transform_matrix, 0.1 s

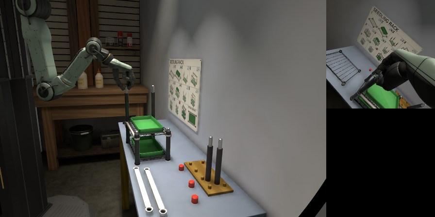R 491 91 326, 13 10 -99, 79 58 17, 8, tips 19 42 147, 31 68 149, 7 71 149, -14 52 67. Base. Camera 808 -1016 476, -10 97 -23, 99 10 2
matrix: -0.592 0.795 0.133 0.491 0.806 0.584 0.099 0.091 0.002 0.166 -0.986 0.326; gripper: 0.008; thumb: 0.019 0.042 0.147; index: 0.031 0.068 0.149; middle: 0.007 0.071 0.149; ring: -0.014 0.052 0.067
base: 0.000 0.000 0.000

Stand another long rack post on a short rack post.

matrix: -0.592 0.795 0.133 0.490 0.806 0.584 0.099 0.091 0.002 0.166 -0.986 0.337; gripper: 0.021; thumb: 0.019 0.035 0.148; index: 0.030 0.078 0.149; middle: 0.007 0.078 0.149; ring: -0.014 0.050 0.072
